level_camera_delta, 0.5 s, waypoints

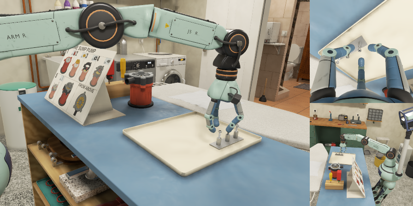R 210 284 675, 0 100 0, -90 0 44, 38, tips 0 -27 146, 24 14 147, -23 13 146. Base. Camera 358, 1 31 95, 100 -4 0

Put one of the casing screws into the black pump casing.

R505519504501501499489t500506499i492495499m506497499 B500500500
